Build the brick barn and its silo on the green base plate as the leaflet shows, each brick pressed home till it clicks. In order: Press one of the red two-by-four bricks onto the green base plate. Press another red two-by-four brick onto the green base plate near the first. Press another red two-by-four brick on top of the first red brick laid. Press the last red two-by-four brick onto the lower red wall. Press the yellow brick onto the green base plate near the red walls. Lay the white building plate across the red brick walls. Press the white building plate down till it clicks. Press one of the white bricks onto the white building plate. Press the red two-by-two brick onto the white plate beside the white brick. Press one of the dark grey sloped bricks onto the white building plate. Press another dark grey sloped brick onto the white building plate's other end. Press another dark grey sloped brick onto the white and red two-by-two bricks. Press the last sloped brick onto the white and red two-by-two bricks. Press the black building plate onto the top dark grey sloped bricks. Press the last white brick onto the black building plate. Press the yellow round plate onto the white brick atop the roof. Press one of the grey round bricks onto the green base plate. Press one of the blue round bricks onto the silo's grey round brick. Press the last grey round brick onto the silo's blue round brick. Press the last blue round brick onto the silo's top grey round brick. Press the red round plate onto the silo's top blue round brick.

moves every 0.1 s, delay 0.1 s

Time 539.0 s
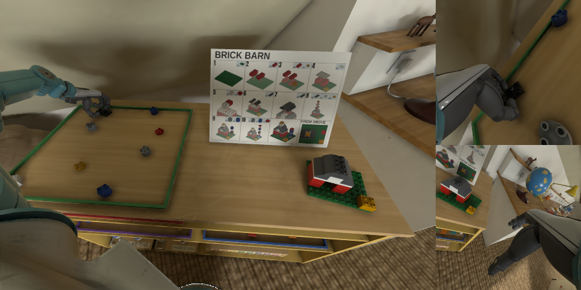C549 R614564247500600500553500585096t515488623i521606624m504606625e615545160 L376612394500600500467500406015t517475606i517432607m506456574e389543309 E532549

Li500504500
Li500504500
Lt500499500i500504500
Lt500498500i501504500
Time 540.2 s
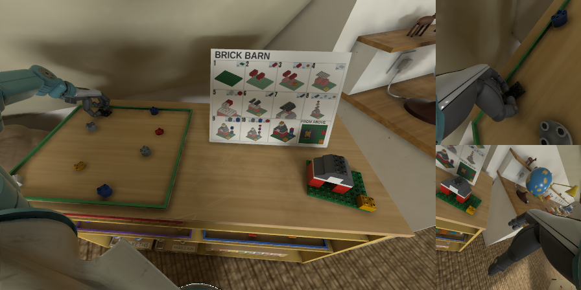C549 R614564247500600500553500585096t515488623i521606624m504606625e615545160 L376612394500600500467500406007t518469606i518438608m507456569e389543309 E532549

hold
Lm500500497
hold
L500497500
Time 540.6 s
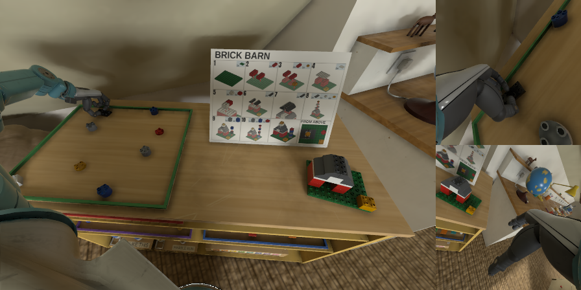C549 R614564247500600500553500585096t515488623i521606624m504606625e615545160 L376612394500600500467500406007t518469606i518438608m507456566e389543309 E532549

L500491500
L505484498
L513480494500501500500
L525480490500503500500
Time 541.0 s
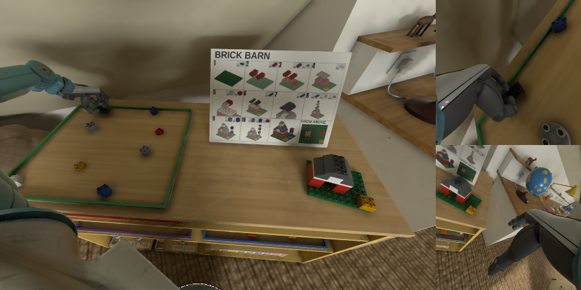C549 R614564247500600500553500585096t515488623i521606624m504606625e615545160 L379606393500600500467500406007t518469606i518438608m507456565e386540304 E532549

L537482485500506500500i500505498m500499500
L548485480500509500500i500506497m500499499
L556487476500513500500t500496498i501506497e487498479
L560489474499515499500t500495498i501507496m500499498e491501484
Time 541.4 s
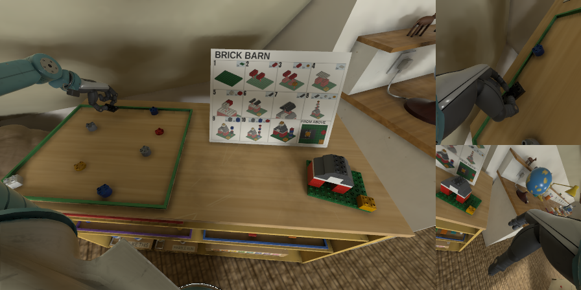C549 R614564247500600500553500585096t515488623i521606624m504606625e615545160 L398599385499600501455500411007t518469606i518438608m507455565e379538294 E532549

L561490473499515499500t500494498
L561491473499515499500t501494497i502508496
L562492473499516500500
L562492473500516500500t501493497i502509496
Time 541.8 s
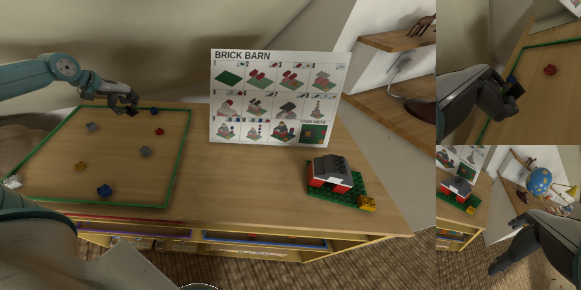C549 R614564247500600500553500585096t515488623i521606624m504606625e615545160 L424595374499600500436500423008t518469607i518438608m507455563e378538292 E532549

L561492473500515499500
L561493473499515499500
L561493474499516499500
L561493474499516499500
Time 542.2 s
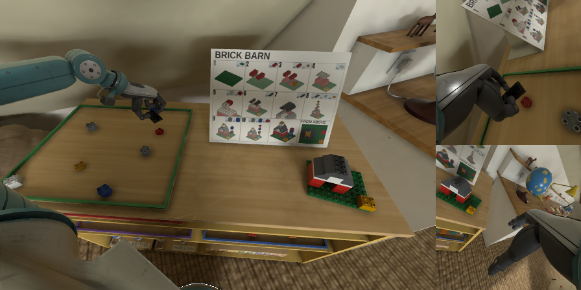C549 R614564247500600500553500585096t515488623i521606624m504606625e615545160 L450592362500600500421500439008t518469607i518438608m507455563e381537297 E532549

L561493474500515500500t500494497i501507496
L561494475500515500500t499496498i500505497
L561494475500515499500
L561494476499515499500i501505498m500501501e533499534
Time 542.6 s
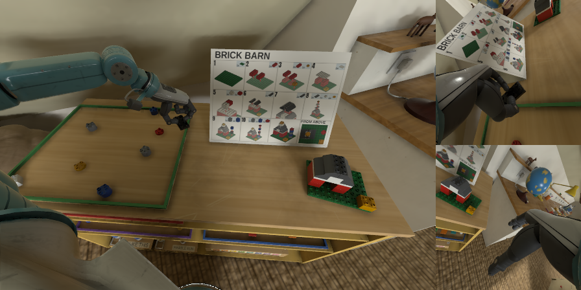C549 R614564247500600500553500585096t515488623i521606624m504606625e615545160 L476589351500600500409500458008t518469607i518438608m507455563e390539310 E532549

L562494476500515500500e539495535
L562493477500514500500m500501502
L562494476500514499500t500497498
L562495477500515499500
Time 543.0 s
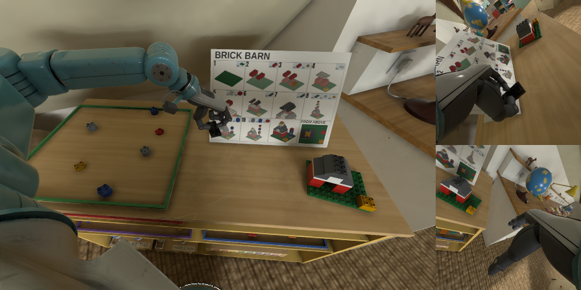C549 R614564247500600500553500585096t515488623i521606624m504606625e615545160 L503586341500600500402500479007t518469607i518438608m507456565e409537324 E532549

L562495478500515500500i501505497e555496524
L562495478500514500500e559495520
L562495478500514499500e561497514
L563496478500514499500t500496498e563499509
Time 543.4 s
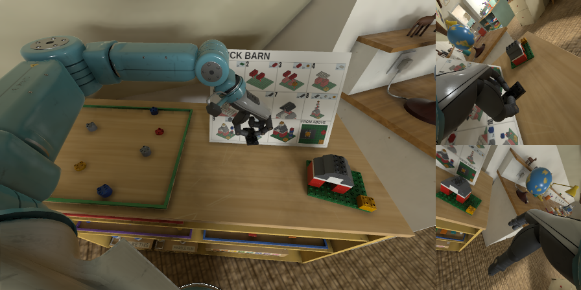C549 R614564247500600500553500585096t515488623i521606624m504606625e615545160 L530584332499600500400499500007t518469607i518438608m507456565e434536333 E532549

L563495478500514499500t500495498i501506497m500499499e564500503
L563497478500514499500i501507497m500499498e565502497
L563498478500514499500t500494497i501508496e565503490
L560499479500512499500t500493497e563504485
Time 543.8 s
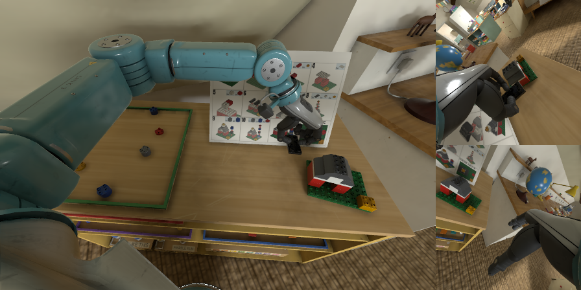C549 R614564247500600500553500585096t515488623i521606624m504606625e615545160 L557583323500600500402500521008t518470607i518438608m507455563e462536332 E532549

L555501480500510499500
L547505483501507499500
L537507487
L524511492500501500500
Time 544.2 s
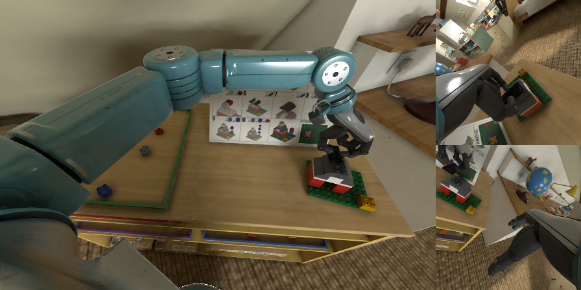C549 R614564247500600500553500585096t515488623i521606624m504606625e615545160 L577584315500600500405500532008t518470607i518438608m507455563e484539324 E532549

L511514497
L503511500
L500505500t500496498i501505497
Lt500497498i501504498
